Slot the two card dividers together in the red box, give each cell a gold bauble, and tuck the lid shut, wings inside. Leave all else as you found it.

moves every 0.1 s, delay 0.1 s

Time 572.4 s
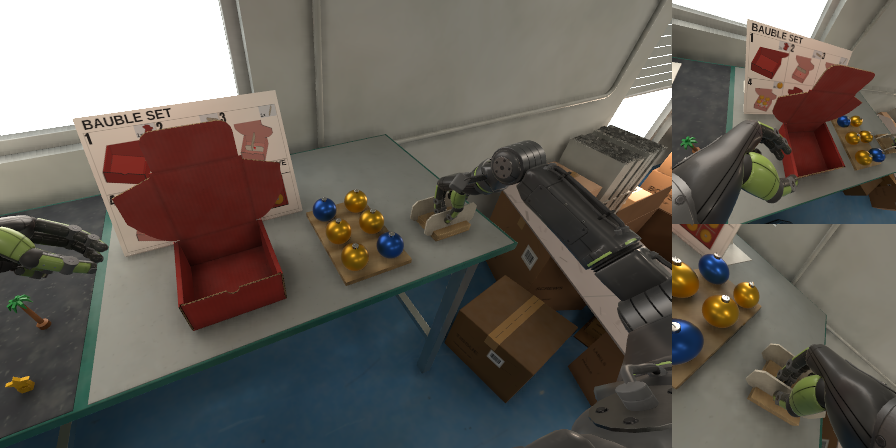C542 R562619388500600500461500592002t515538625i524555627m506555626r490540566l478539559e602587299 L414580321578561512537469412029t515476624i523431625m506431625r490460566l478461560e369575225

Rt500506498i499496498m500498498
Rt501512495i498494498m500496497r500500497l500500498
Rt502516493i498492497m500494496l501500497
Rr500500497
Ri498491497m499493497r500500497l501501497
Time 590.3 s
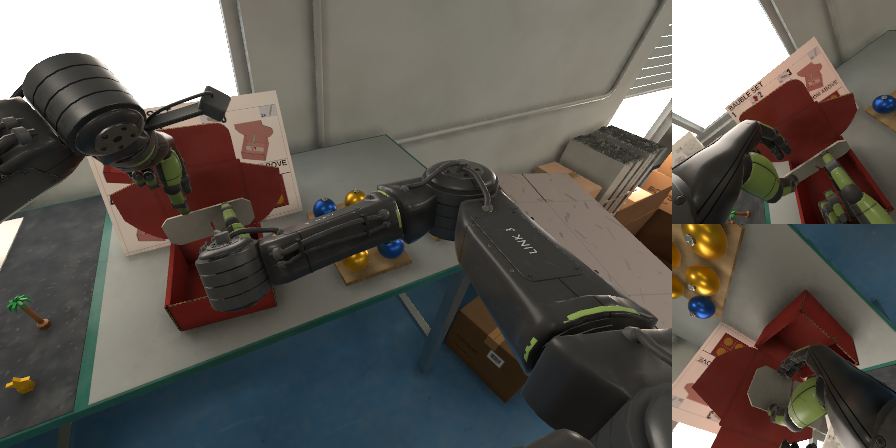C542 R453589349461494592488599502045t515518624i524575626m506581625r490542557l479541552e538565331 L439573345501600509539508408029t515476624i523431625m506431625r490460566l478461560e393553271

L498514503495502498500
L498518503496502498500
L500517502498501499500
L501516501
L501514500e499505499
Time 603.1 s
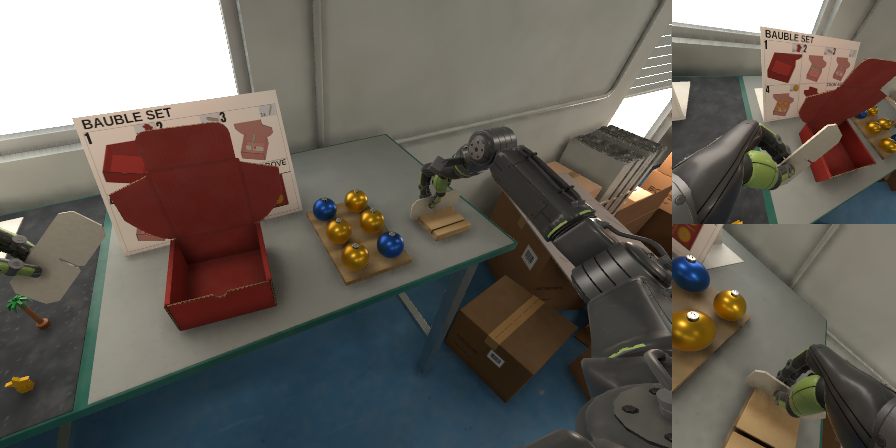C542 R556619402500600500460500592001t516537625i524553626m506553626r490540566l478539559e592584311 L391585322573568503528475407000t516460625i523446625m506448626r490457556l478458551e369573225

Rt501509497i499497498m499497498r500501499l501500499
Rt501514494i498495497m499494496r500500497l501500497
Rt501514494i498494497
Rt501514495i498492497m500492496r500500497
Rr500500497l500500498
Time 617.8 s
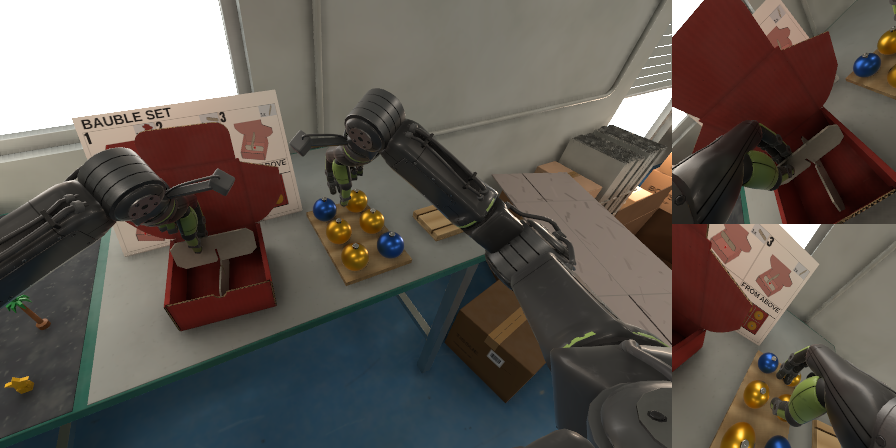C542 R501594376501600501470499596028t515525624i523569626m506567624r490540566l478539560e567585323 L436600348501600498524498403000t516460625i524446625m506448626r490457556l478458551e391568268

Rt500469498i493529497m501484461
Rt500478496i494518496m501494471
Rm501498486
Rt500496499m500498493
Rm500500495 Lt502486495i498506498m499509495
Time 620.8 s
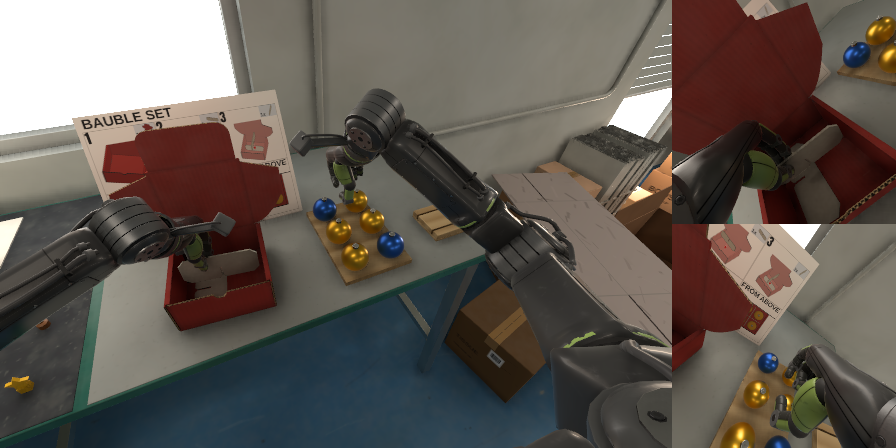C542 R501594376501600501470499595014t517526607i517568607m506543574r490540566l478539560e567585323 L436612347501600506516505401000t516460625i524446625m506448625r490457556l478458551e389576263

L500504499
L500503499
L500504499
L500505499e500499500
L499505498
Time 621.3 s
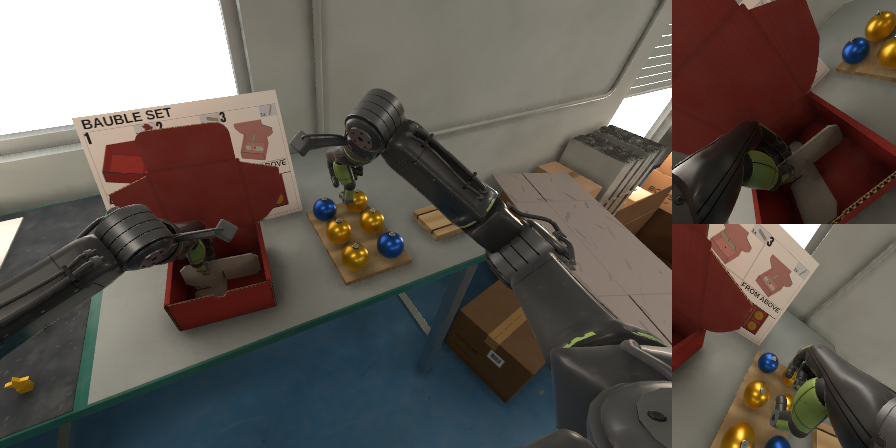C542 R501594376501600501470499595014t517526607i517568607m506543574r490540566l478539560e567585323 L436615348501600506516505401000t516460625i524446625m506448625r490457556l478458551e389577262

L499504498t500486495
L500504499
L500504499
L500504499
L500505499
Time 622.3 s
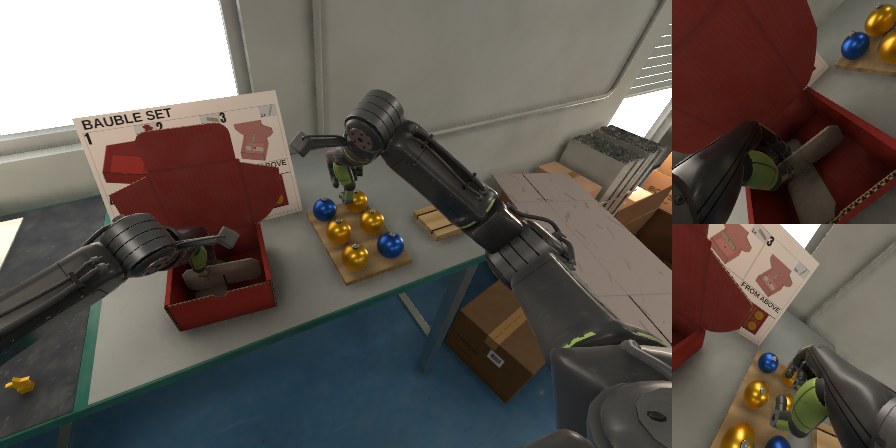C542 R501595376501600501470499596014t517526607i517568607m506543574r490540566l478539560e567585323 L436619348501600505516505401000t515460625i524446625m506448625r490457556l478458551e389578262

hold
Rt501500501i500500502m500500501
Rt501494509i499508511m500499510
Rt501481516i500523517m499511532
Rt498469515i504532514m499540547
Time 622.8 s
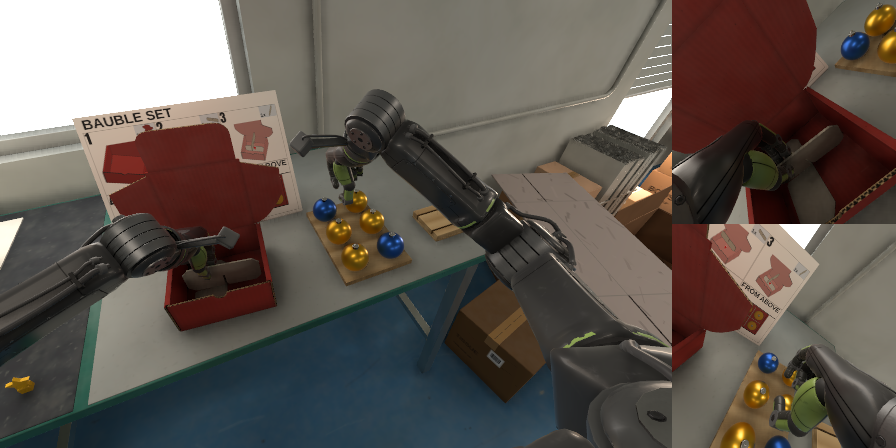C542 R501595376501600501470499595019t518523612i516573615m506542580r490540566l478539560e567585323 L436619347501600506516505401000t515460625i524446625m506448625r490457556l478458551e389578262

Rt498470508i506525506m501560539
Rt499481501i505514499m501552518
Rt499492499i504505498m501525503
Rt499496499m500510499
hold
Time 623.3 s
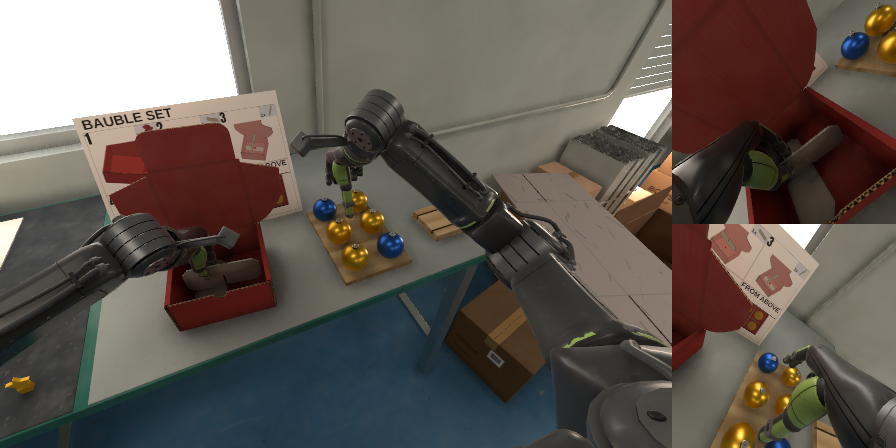C542 R501595376501600501470499595096t516490624i523602626m506603626r490540566l478539560e567585323 L436619347501600506516505401000t515460625i524446625m506448625r490457556l478458551e389578262

hold
R498497496498501503500t500506502i500496500m500493500 L500488499
R497495494496502507500t500511501i500491500m500488500 L500477499
R496494491494503510500t500511501m500488500 L500471499
R496494490493503512500t500511500m500488500 L500468499
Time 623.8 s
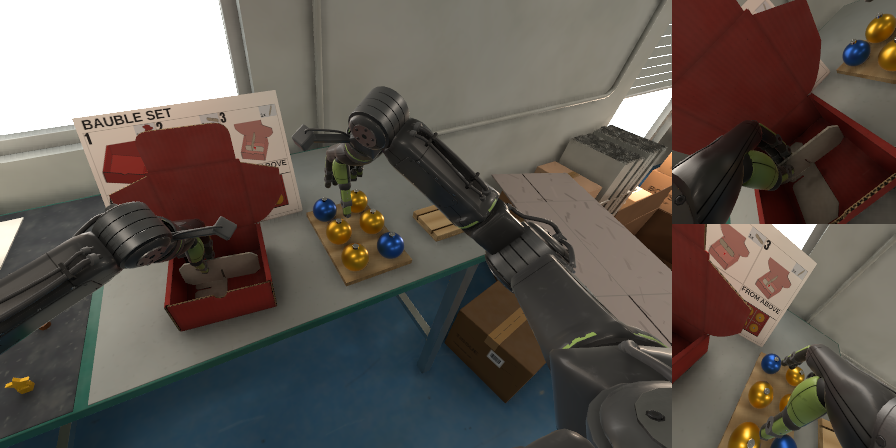C542 R500594375494600497472501596084t515496625i523594627m506597625r490540566l478539560e567586323 L436613347501600506516505401000t515460625i524446625m506448625r490457556l478458551e389576262

R495493489492503513500t500510500i500494499m500488500 L499462499500499496500
R496493489492503512500t500512500i500490500m500488500 L499458499500498492500
R495493489492503512500t500511500i500490500m500488500 L498462498500497488500e495484499
R495494489492503513500t500510500i500490500m500488500 L498470496500496485500e493490495
R495494489492503513500t500510500i500489500m500488500 L498483495500495484500e493503491
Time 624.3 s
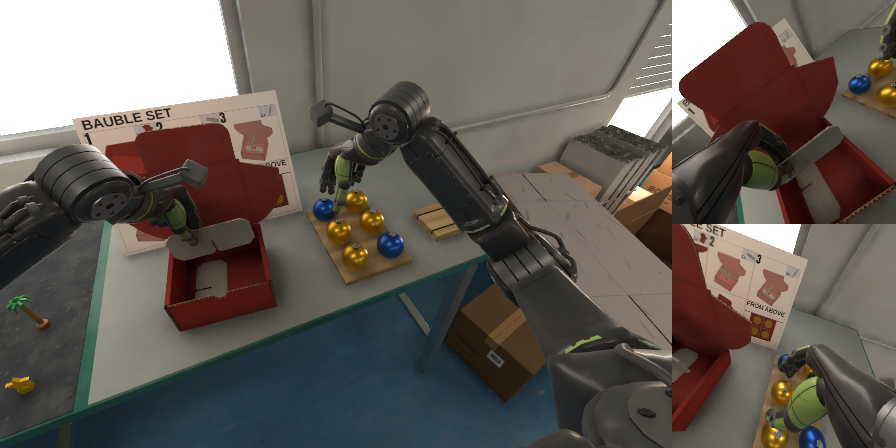C542 R496590369470594484477509597053t515512625i523582626m506579626r490540566l478539560e568589321 L436593347514599506520503402000t515460625i524446625m506448625r490457556l478458551e387568263

R495494489492504512500t500509500i500488500m500495500 L499495494500495483500e493513488
R494494490492504512500t500509500i500494500m500495500 L500500494501495482500e493514487
R494495490492503512500t500503500i500495500 L499500494501495483500
R495494489492503513500t500504500 L500500493501495483500
R495494489492503513500t500503499i500496499m500497499r500500499 L500501493500496483500
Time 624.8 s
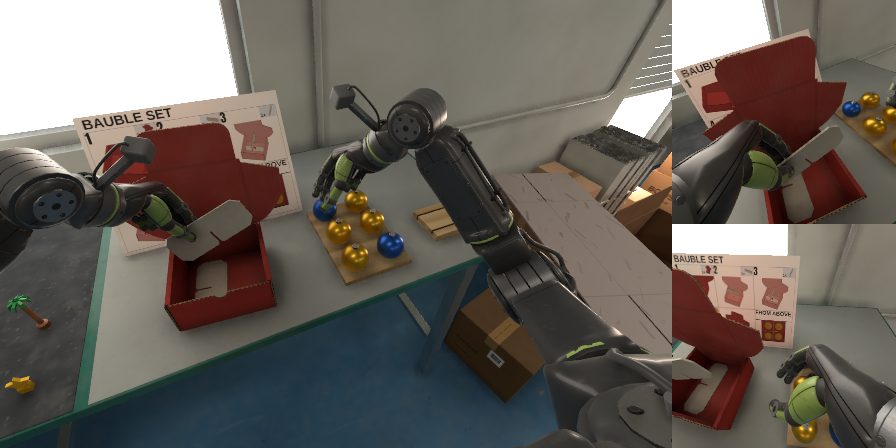C542 R492587363448581473479519596031t515523625i523570626m506569626r490540566l478539560e568595318 L437590345544589509529495404000t515460625i524446625m506448625r490457556l478458551e383573257

R493495489492503513500t500502500i500499500m501500500r500499500 L500501493500496483500
R491496489492503512500r500499500 L500500494501495483500
R489496490492503512500i500501500m500501500r500500501 L500501494501495483500
R487497491492504513500 L500501493500495482500
R484498491492504513500r500501500 L500501493500495482500
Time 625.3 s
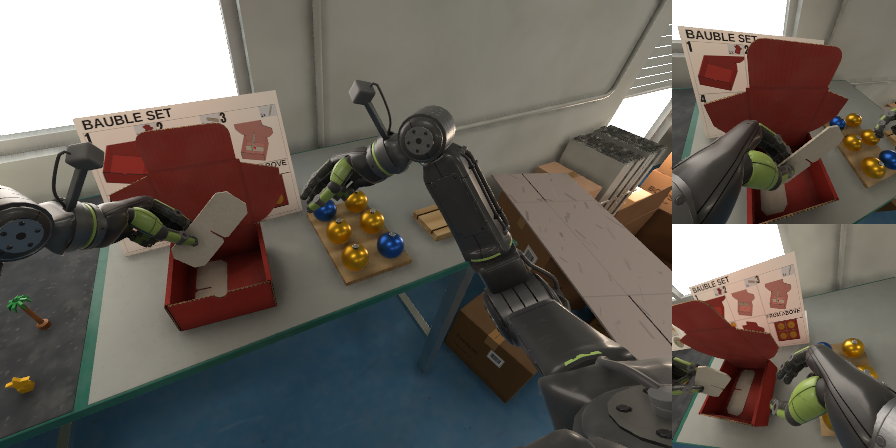C542 R487585358429561466480528594028t515525625i523568626m506568625r490540566l478539560e567602314 L438591342569571514534485407000t515460625i524446625m506448625r490457556l478458551e380581249

R482498491493503512500 L501501493501495483500
R480499491493503512500 L501501493501496483500
R479500491492503513500 L501501493500496483500
R480499492492503513500 L502502493500495483500
R480499492492503512500 L502502494500495483500
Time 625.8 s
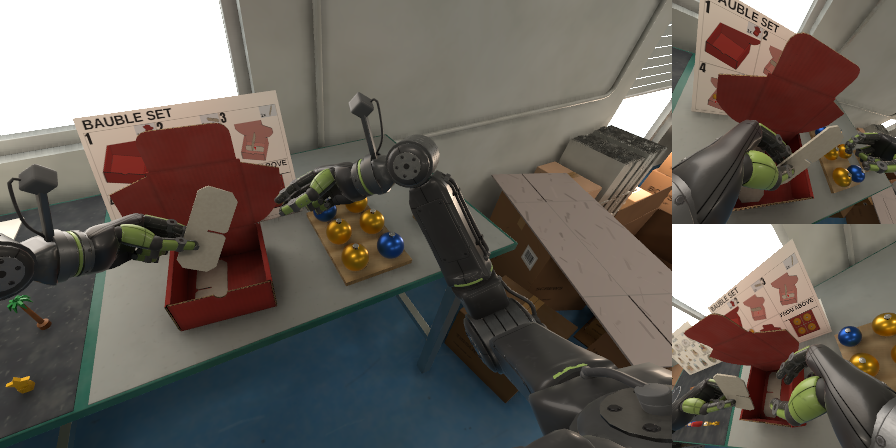C542 R476584354414537464477537590028t515525625i523568625m506568625r490541566l478539560e560610308 L439591339587545521535474410000t515460625i524446625m506448625r490457556l478458551e379589240

R480500491492504512500 L502502494501495483500
R479500491492504513500 L502501493501495483500
R479499491492504513500 L502501494500496485500e502510486
R480499491493503512500 L502501495500497489500e501506490
R484500493494503510500 L502500497501499494500
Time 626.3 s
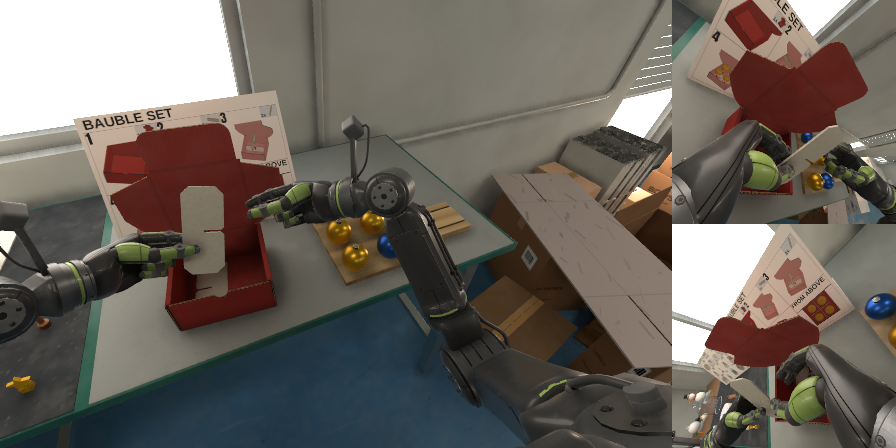C542 R464583350406510466474544586028t515525625i523568625m506568625r490541566l478539560e551619300 L440591336594517529534463413000t515460625i524446625m506448625r490457556l478458551e381597231

R488500494495502508500
R494499496 L501499500500500500500
hold
R500499499500500501500 L501499499500500500500
hold
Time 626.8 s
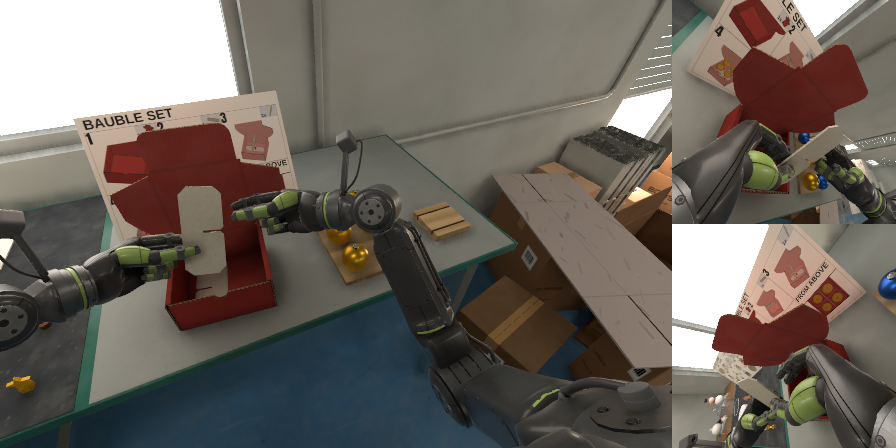C542 R459582348405500468471546584028t515525625i523568625m506568625r490541566l478539560e546622295 L440591336594514530533463413000t515460625i524446625m506448625r490457556l478458551e381598230

hold
hold
R494499497500501500500e502499502
R487499495501501501500e503498503
R485499494e498499502
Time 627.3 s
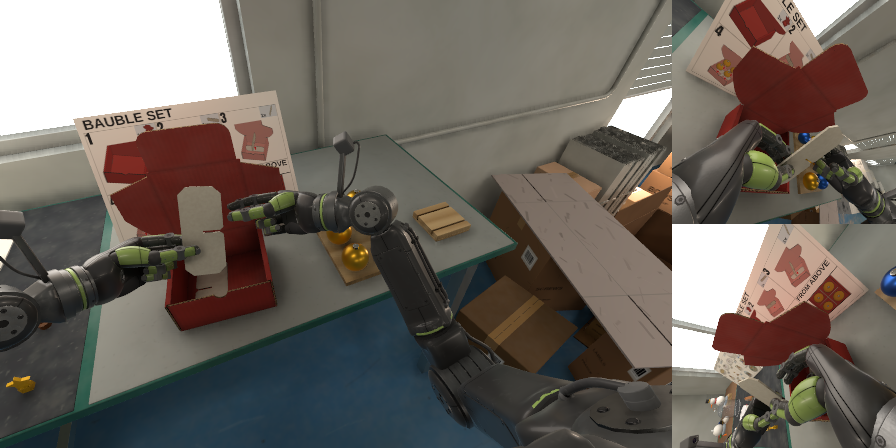C542 R457582347405499469471546584028t515525625i523568625m506568625r490541566l478539560e546622295 L440591336594514530533463413000t515460625i524446625m506448625r490457556l478458551e381598230

R485499494e494500501
R485499494e497498503
R487498494e502496506
R493499496e503497504
Re501500501
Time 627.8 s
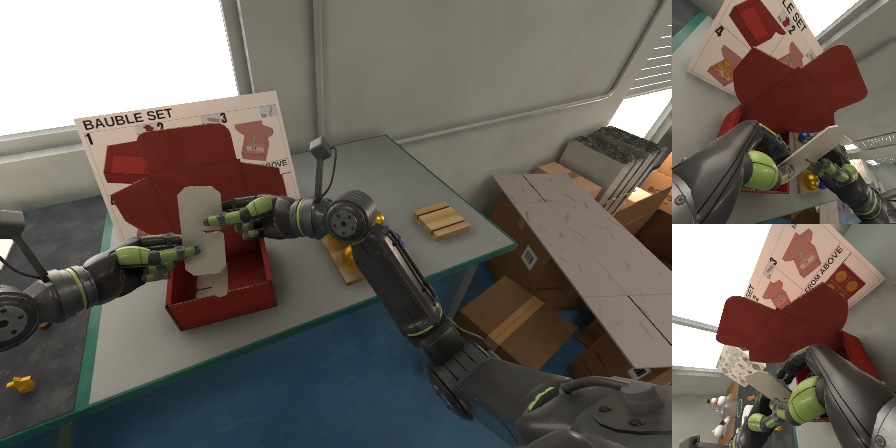C542 R449582345405498469471545584028t515525625i523568625m506568625r490541566l478539560e546621297 L440591336594514530533463413000t515460625i524446625m506448625r490457556l478458551e381598230

hold
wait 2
Rt500506500i500495500m500495500 Lm500507497
hold
Rt500506500i500495500
Rt500505500i500495500m500495500
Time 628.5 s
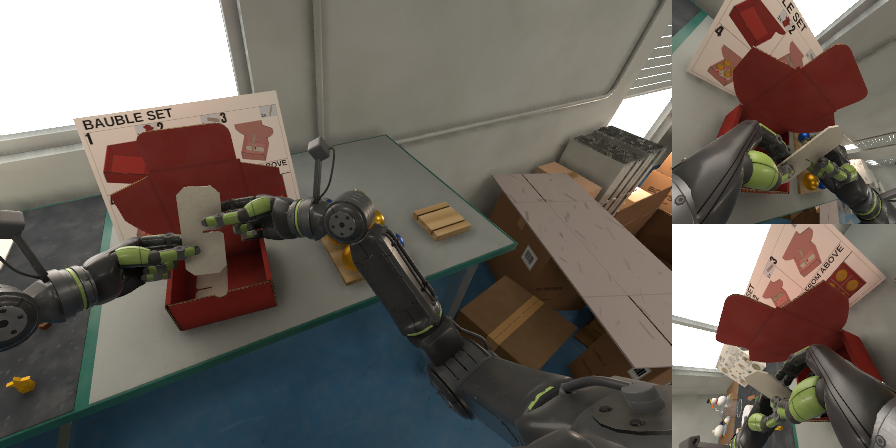C542 R449582344405498469471545585020t515529625i523565625m506565625r490541566l478539560e546621297 L440591336594514530533463413000t515460625i524447625m506448626r490457556l478458551e381598230

Rt500505500i500495500m500495500
Rt500505500i500495500m500495500
Rt500505500i500495500m500495500
Rt500505500i500495500m500495500
Rt500506500i500495500m500495500
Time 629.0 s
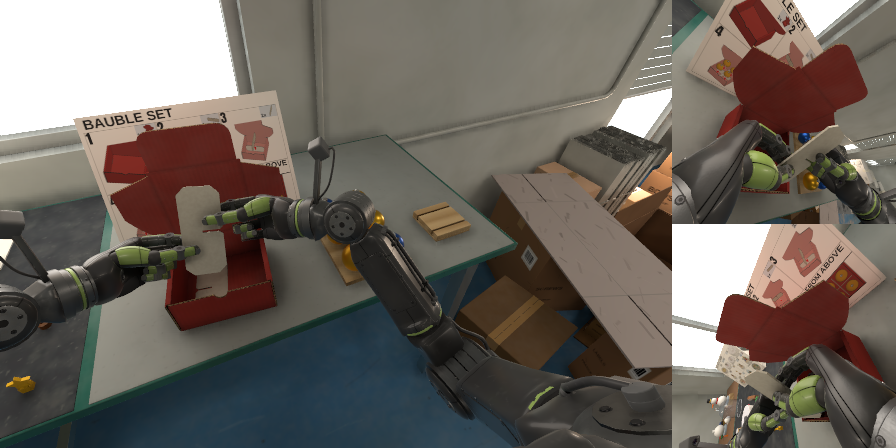C542 R449582344405498469471545585006t515536625i524558626m506558625r490541566l478539560e546621297 L440591336594514530533463413000t515460625i524446625m506448626r490457556l478458551e381598230

Ri500494500m500495500
Rt500504498i500498499m500499499
Rt500510496i499497498m500497498r500500498l500500499
Rt501516494i498495497m500496497r500500497l501500497
Rt501516494i498494497m500494497
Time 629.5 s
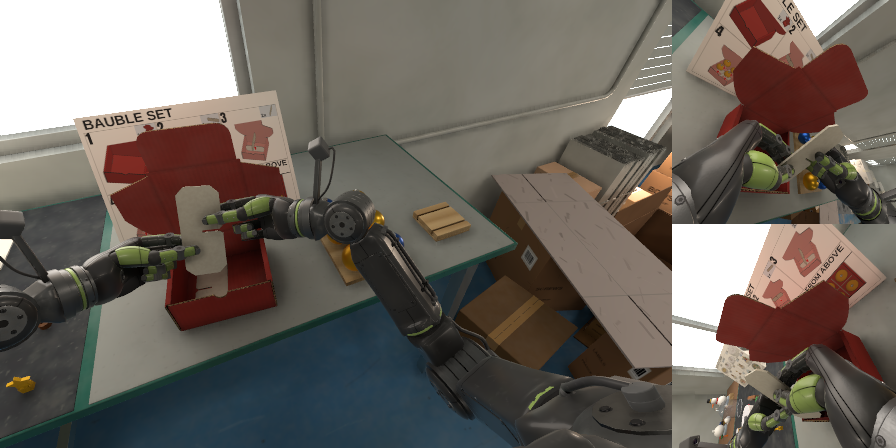C542 R449582344405498469471545585000t515539625i524554626m506554625r490541566l478539560e546621297 L440591336594514530533463413000t515460625i524446625m506448626r490457556l478458551e381598230

Rr500500497l501501497
Ri499493497m499494497r500500497l501501497 Lt500493498i499503499m500504498
L500498499t499500500i500501500m500500501
Rr500500497l500500498 Lt500502500i500498500m500498500
L500499499t500504500i500496500m500496500
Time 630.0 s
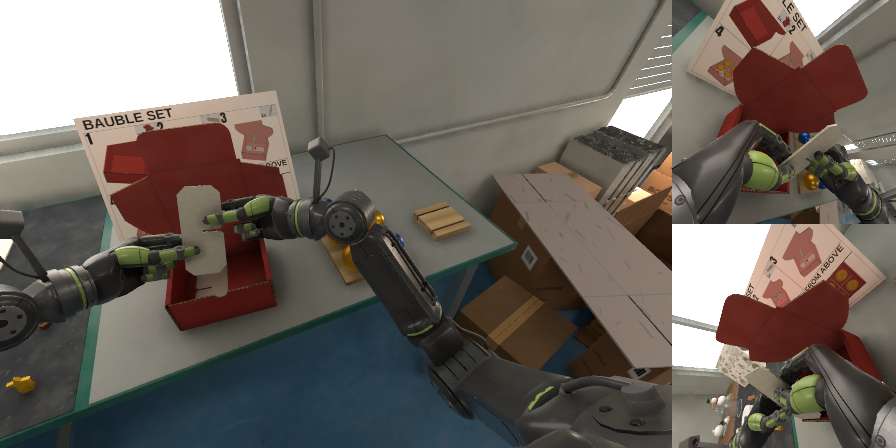C542 R449582344405498469471545584000t515541624i524554625m506554625r490540561l479540555e546621297 L440591336594514530533463413000t515462625i524445625m507447627r490457556l478458551e381598230

Rr500501497l500500498 Lt500510499i500488500m500487499r500501502l500501501
Lt500521499i500477500m500477499r500502504l501503503
R507499501 L495498498t500530500i500469500m499474500r500501503l500501504
R518499505t502514495r499501498l500501499 L486497495t500531500i500470500m500474500r500501506l501501503
R526499508502499500500 L485497495502504503500i500482500m500479500l500499504
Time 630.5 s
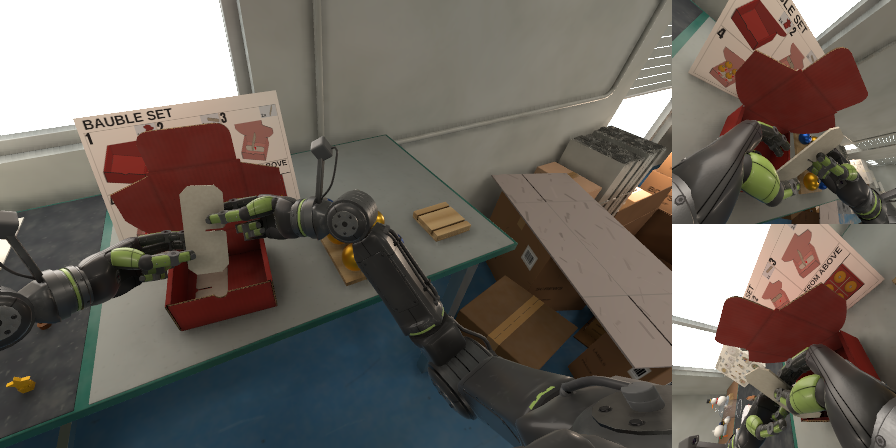C542 R451583345405498469471545584000t515541624i524554625m506554625r490541558l479540552e547621297 L438591336594514530533463413052t515487625i524417626m506421626r490459560l478460554e381597229

R529499509506496499500 L492499499506509507500r500501505l501501504
R525499507510492498500r500501499l500501499 L499499503508512509500r500500502l501501504
R518498504513490497500 L503500504508513510500r500500502
R513498502514489497500 L503500503508513510500
R510498501514489497500 L503500502509513510500
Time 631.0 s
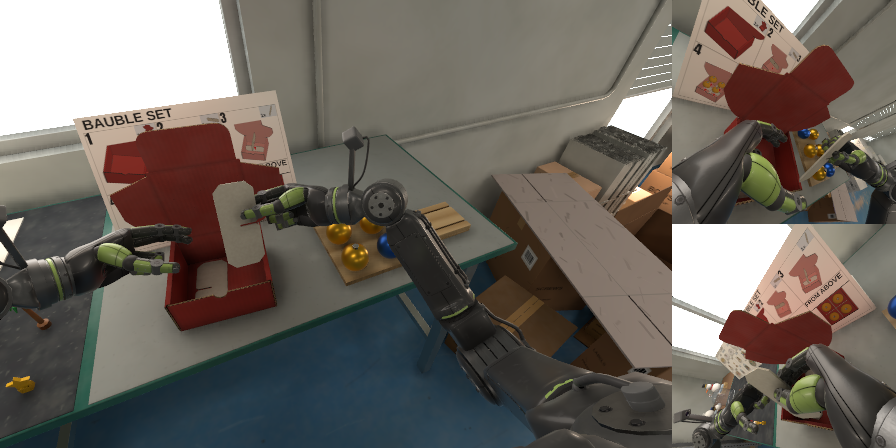C542 R463583348410508458463532587000t515541624i524554625m506554625r490543556l478542551e557618300 L435591335596525514520477405082t515502624i524405626m507405626r490460565l479461559e381597232

R510497501515489497500 L503500503509513510500
R510497501515489496500 L503500503509513510500
R511498501515489496500 L503500503508513511500
R510498500515489496500 L503500503508512511500
R510497500514489497500 L503500503508512510500
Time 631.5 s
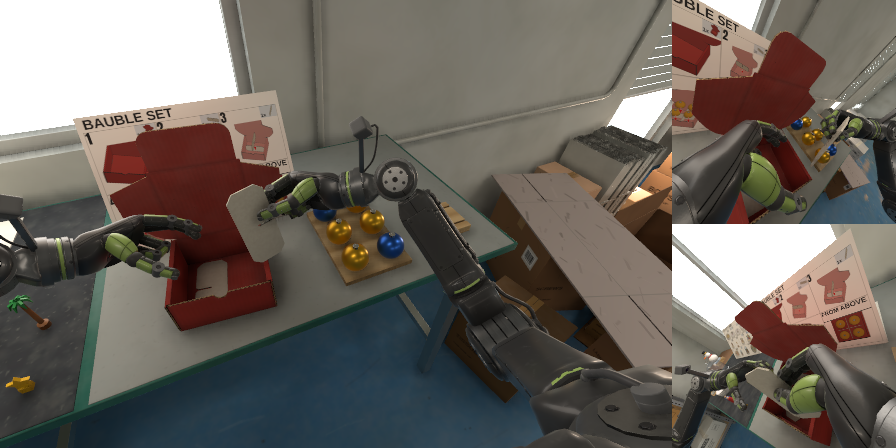C542 R469583349421528445446512583000t515541624i524554625m506554625r490543556l478542551e561612306 L436592337591542497499495400082t515502624i524405626m507404626r490460566l479461559e384596241

R510497500514489497500 L503501503508513510500
R510498500515489496500 L504500503509513510500
R510498500515488496500 L504500502509513510500
R509498500514488496500 L504500502508513510500
R509498499514489496500 L503500502508513510500
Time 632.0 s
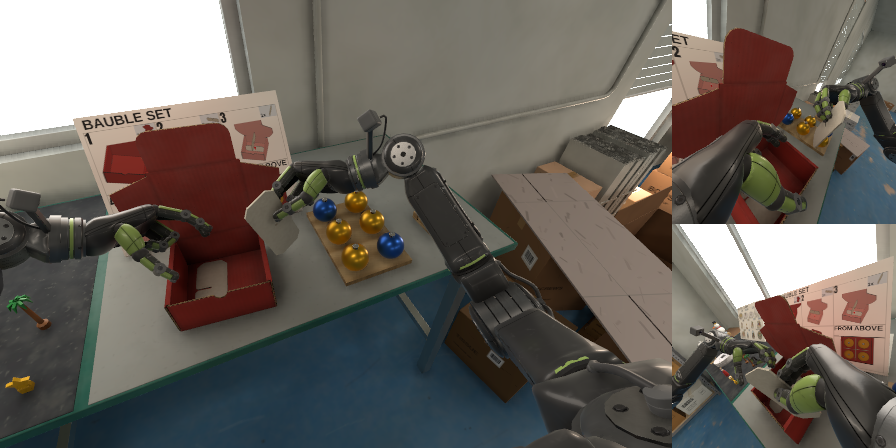C542 R475583349436549440429495571000t515541624i524554625m506554625r490543556l478542551e562606312 L437594338579560484474509404082t515502624i524405626m507404626r490460566l479461559e387593250

R507498499515489497500 L503500502508513510500
R505499499515489497500 L504500502508512510500
R502500499515489496500 L504500502509512510500
R501501499514489496500 L504500502509513510500
R500501499514489497500 L504500502508513510500
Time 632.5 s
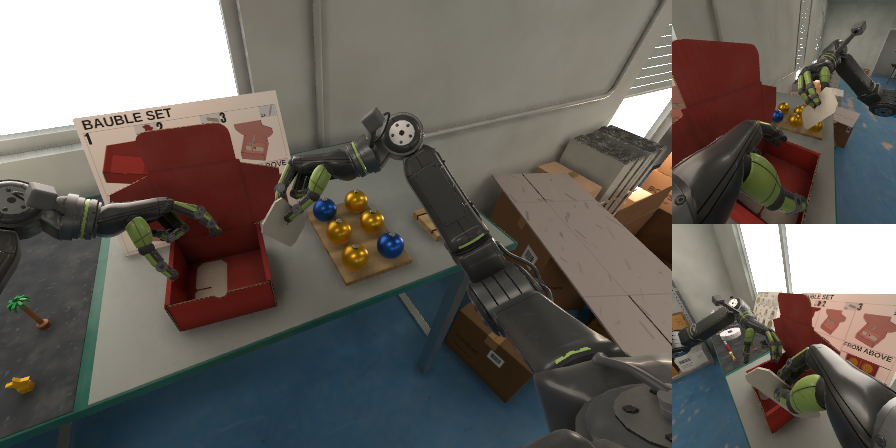C542 R478584349453569445416483551000t515541624i524554625m506554625r490543556l478542551e562600316 L439595339561576478449516415082t515502624i524405626m507404626r490460566l479461559e391588258

R500502498515489497500 L504501501508513510500
R500502498515489496500 L504501501508513510500
R500501498515489496500 L504500501509512510500
R500501499514489497500 L504500501509512510500
R500502498514489497500 L503501501508513510500
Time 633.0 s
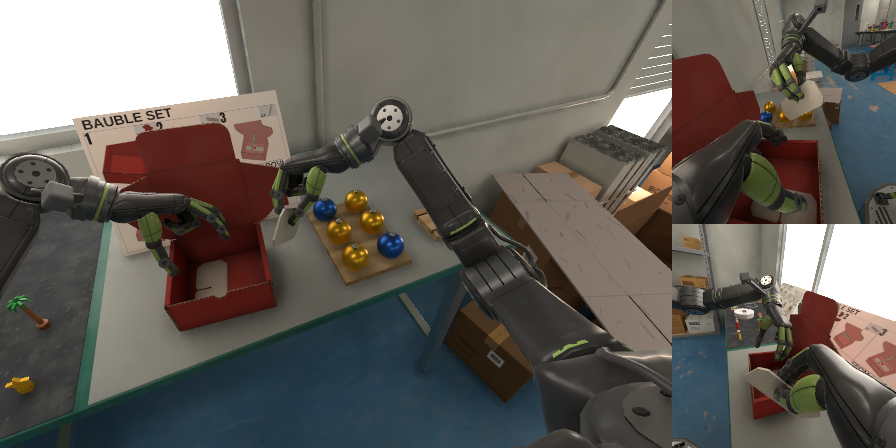C542 R479586349469585458406478527000t515541624i524554625m506554625r490543556l478542551e559595320 L440597341540589479428517433082t515502624i524405626m507404626r490460566l479461559e394582265

R500502498515489496500 L504500501508513510500
R501502498515489496500 L504501500508513510500
R501502498515489497500 L504502500509513510500
R500502498515489497500 L504504500509513510500
R500502498514489496500 L503508500508512510500
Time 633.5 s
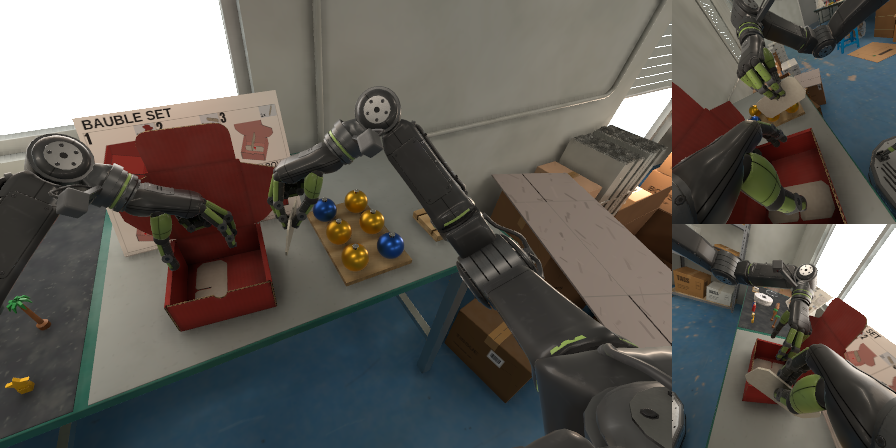C542 R479588350481596478402481501000t515541624i524554625m506554625r490543556l478542551e557591322 L441599342518598487411510455082t515502624i524405626m507404626r490460566l479461559e398578270

R501502497514489496500 L502514499508512510500
R501502497515489497500 L502521498508512509500e501503500
R501502498515490497500m500493496 L502527497507510507500e500507498
R500502498513490497500 L501528497504507505500
R500502498511492497500 L500526498
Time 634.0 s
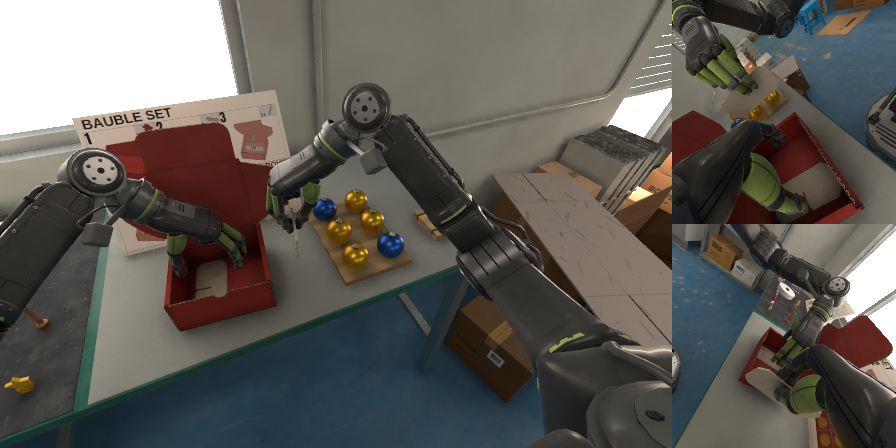C542 R480590350490600502403491477000t515541624i524554625m507554625r490543556l478542551e557589324 L442610342500600499403500475082t515502624i524405626m507404626r490460566l479461559e399579270

R500502498507494498500 L500519499
R501500498503497499500 L500509499
hold
hold
hold
R499499499 L500499499
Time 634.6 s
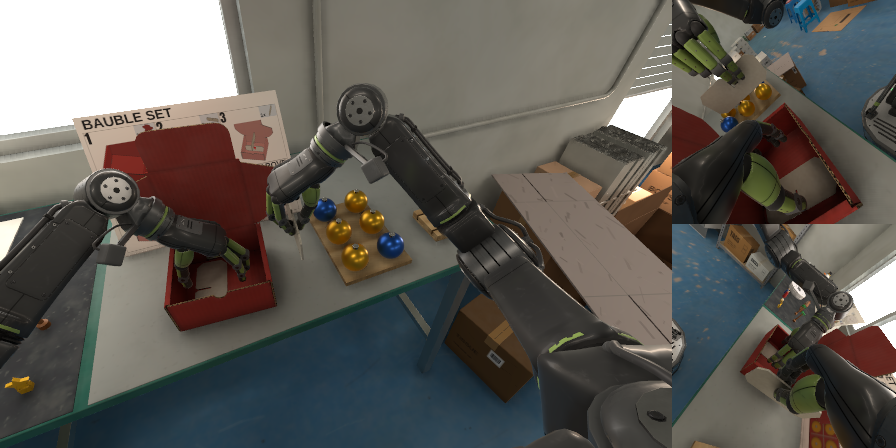C542 R481591350493599510405496469000t516541624i524554625m507554625r490543556l478542551e557588324 L442617342499600499403499477082t515502624i524405626m507404626r490460566l479461559e400583269

hold
R498499499
R498499499501500500500
hold
hold
L500507499501499500500
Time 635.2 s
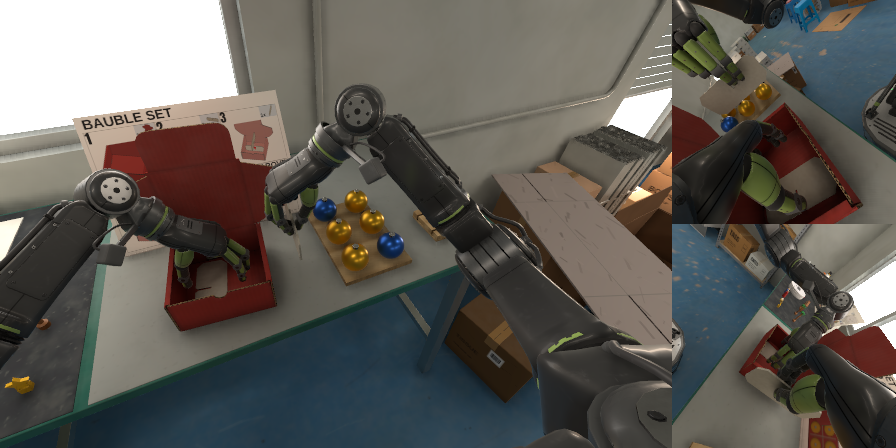C542 R480591350493599511405496469000t516541624i524554625m507554625r490543556l478542551e556588324 L442617342499600499403499477082t515502624i524405626m507404626r490460566l479461559e400583269

L499514498502499500500
L497517498502499501500
L497515498
L496513498501499500500
Rt503514495 L496509498
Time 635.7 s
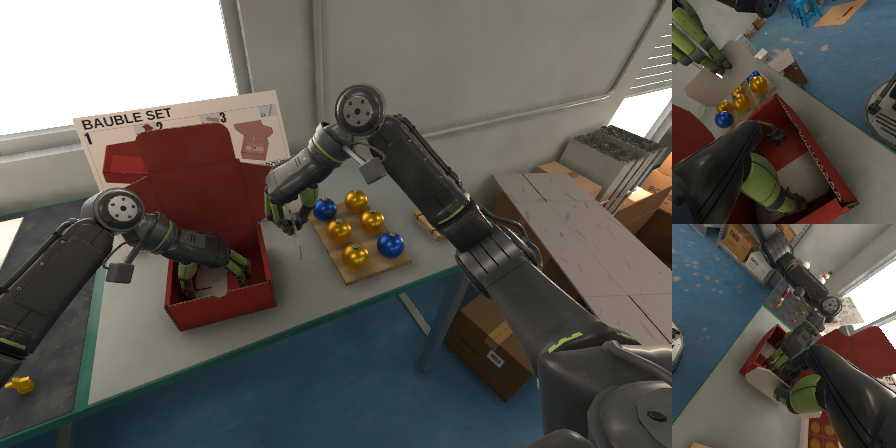C542 R480591350493599511405496469000t516541624i524554625m507554625r490543556l478542551e556588324 L441624342498600501403499475082t515502624i524405626m507404626r490460566l479461559e399586267

L497505498
L499501499
hold
L501499499
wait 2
L500499499
L500501499
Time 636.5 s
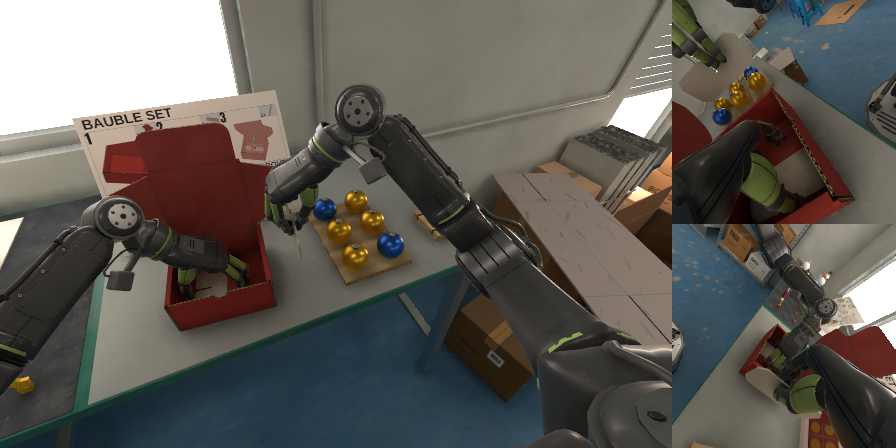C542 R480591350493599511405496469000t516541624i524554625m507554625r490543556l478542551e556588324 L440627342498600502403499475082t515502624i524405626m507404626r490460566l479461559e399588266

L500502499
L499503499499500500500
L499503499
L500503499
L500499499
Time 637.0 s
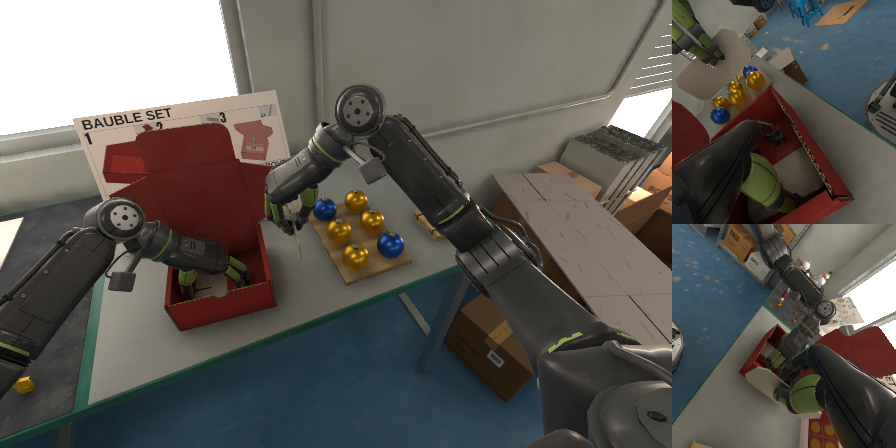C542 R480591350493599511405496469000t516541624i524554625m507554625r490543556l478542551e556588324 L440628342499600501403499475082t515502624i524405626m507404625r490460566l479461559e400588267

hold
hold
hold
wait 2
Lt500495500i500504500m500505500
hold
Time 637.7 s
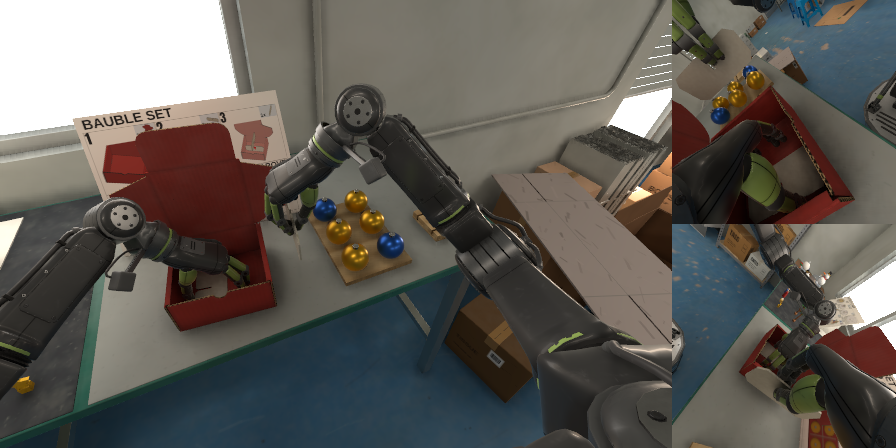C542 R480591350493599511405496469000t516541624i524554625m507554625r490543556l478542551e556588324 L440628342499600501403499475082t515502624i524405626m507404625r490460566l479461559e400588267

Lt499495500i500504500
Lt499495500i500504500m500505500
Lt500495500i500504500m500505500
Li500504500m500505500
Lt500496500i500504500m500505500
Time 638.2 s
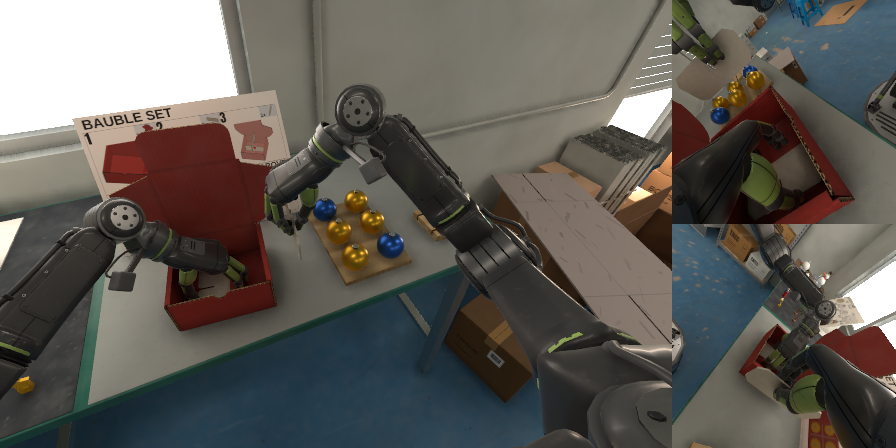C542 R480591350493599511405496469000t516541624i524554625m507554625r490543556l478542551e556588324 L440628342499600501403499475067t515494624i524412626m506412625r490460566l479461559e400588267

Lt500496500i500504500m500505500
Lt500496500i500504500m500505500
Lt500496500i500504500m500505500
Lt500496500i500505500m500505500
Lt500496500i500505500m500505500
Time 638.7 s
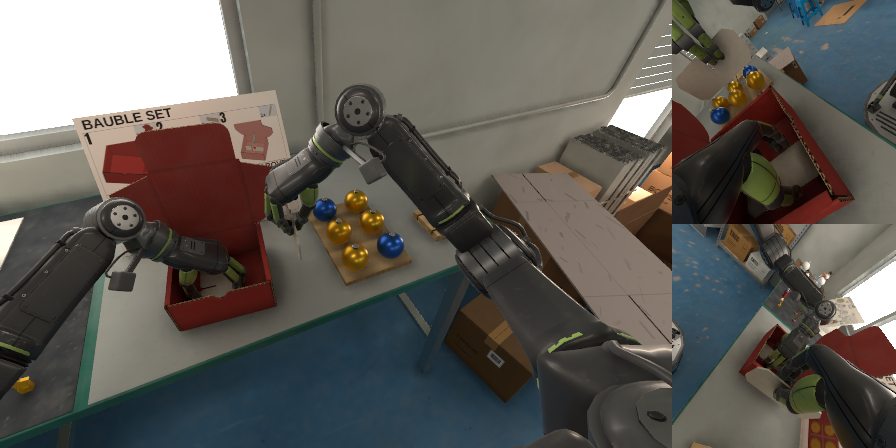C542 R480591350493599511405496469000t516541624i524554625m507554625r490543556l478542551e556588324 L440628342499600501403499475055t515489624i524418626m506419625r490460566l479461559e400588267

Lt500496500i500505500m500505500
Lt500496500i500505500m500505500
Lt500496500i500506500m500505500
L500500498t500498500i500501500m500501500
Lt500494499i499503499m500502499r500500498l500499499
Lt500492499m500502499r500500497l501500497
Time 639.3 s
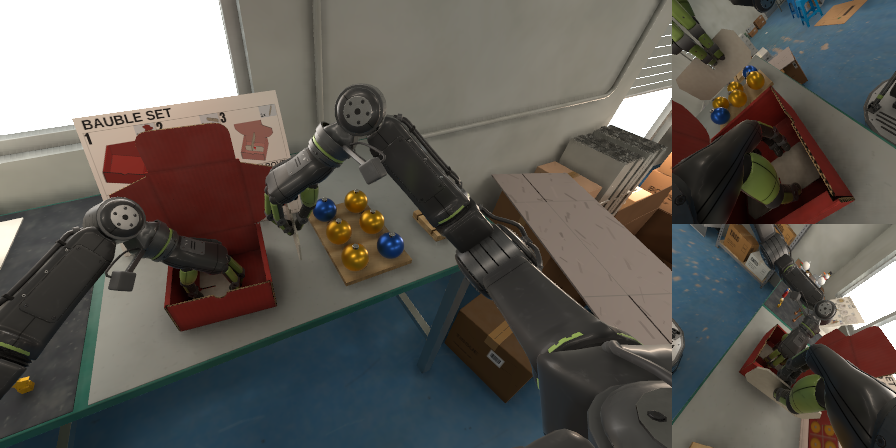C542 R480591350493599511405496469000t516541624i524554625m507554625r490543556l478542551e556588324 L440628342499600501403499475047t515487625i524424626m506425626r490460566l479461559e400588266

hold
Lr500500497l501500497
Lr500500497
Ll500500498
L500501499r500500497l500500498
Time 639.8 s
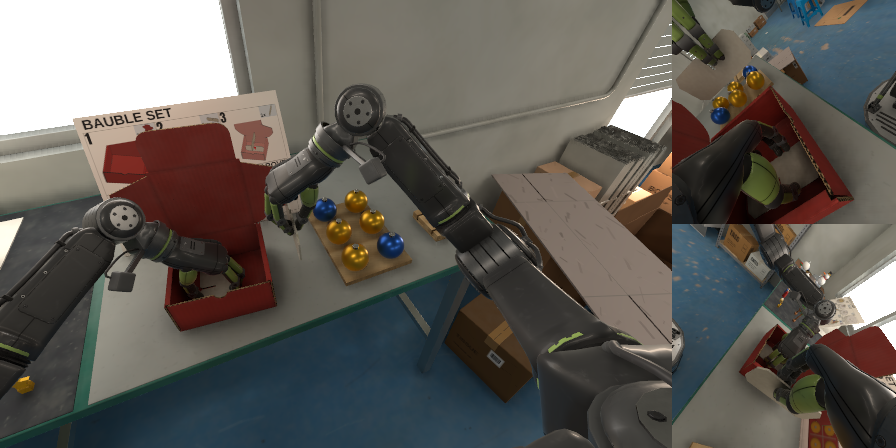C542 R480591350493599511405496469000t516541624i524554625m507554625r490543556l478542551e556588324 L440628342499600501403499474046t515486624i523425625m506424625r490460562l479461556e399588266

hold
L500500499
Lr500499498l500499499
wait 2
L500497499r500498499l500499499
L500493499
L500490499
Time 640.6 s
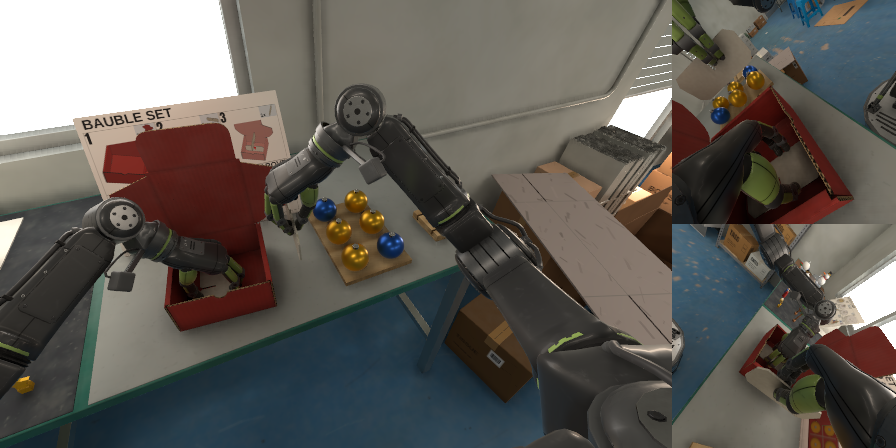C542 R480591350493599511405496469000t516541624i524554625m507554625r490543556l478542551e556588324 L440628342499600501403499475045t515485624i523425625m506424625r490459558l478460553e399588266

L500489499
L500490499
L500490499
L500491499
L500491499
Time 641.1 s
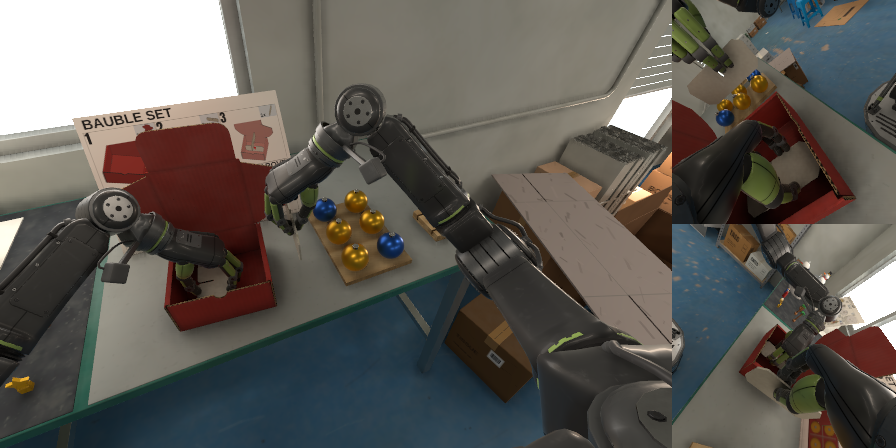C542 R480591350493599511405496469000t516541624i524554625m507554625r490543556l478542551e556588324 L440623342498600501403499474045t514485624i523425625m506423625r490457557l478459552e399586267

hold
L500497499
hold
hold
L501488499
L501478499
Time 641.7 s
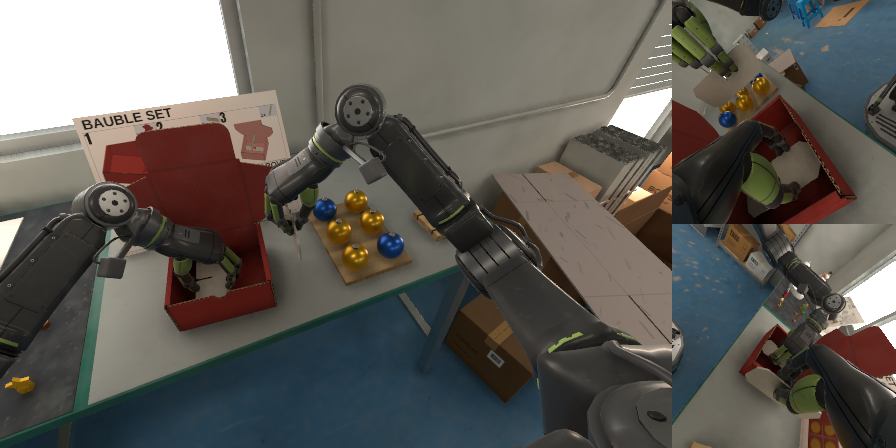C542 R480591350493599511405496469000t516541624i524554625m507554625r490543556l478542551e556588324 L440621342498600501403499475045t514485624i523425625m506423625r490457557l478459552e399585267

L500473498
L500473497
L498471496501501498500
L496471494501501496500
L492470490502501494500
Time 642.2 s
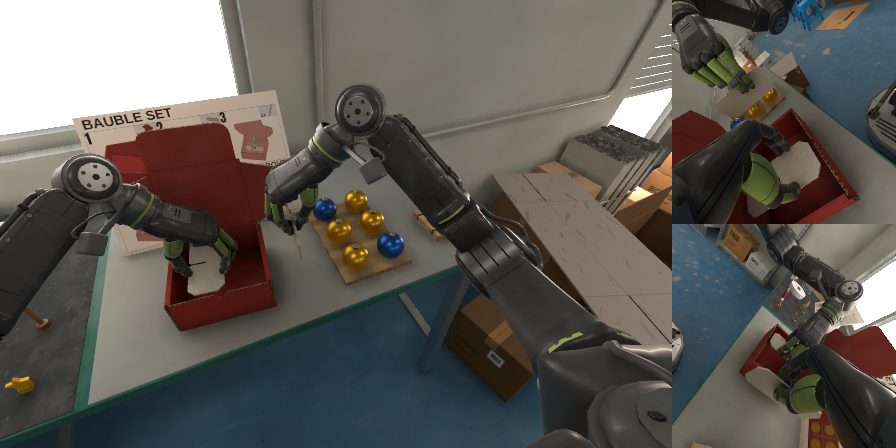C542 R480591350493599511405496469000t516541624i524554625m507554625r490543556l478542551e556588324 L440608341499600502403500475045t514485624i523425625m506423625r490457557l478459552e397580268

L489470486503502492500
L484471484504502489500
L480474483505503486500
L477483484506503484500e485506482
R498499499 L475491486506503484500
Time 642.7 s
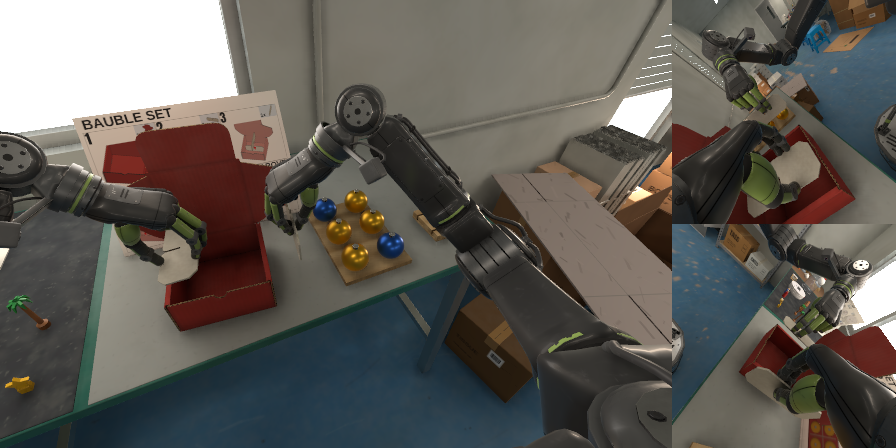C542 R480591350493599511405496469000t516541624i524554625m507554625r490543556l478542551e556588324 L433592335517598508404519479045t514485624i523425625m506423625r490457557l478459552e390580262

R490499497 L474496487506503483500
R479499494 L474498487506504483500
R467499492 L474499487506504483500
R458499491 L474498488506503483500
R453499490 L475498488506503484500
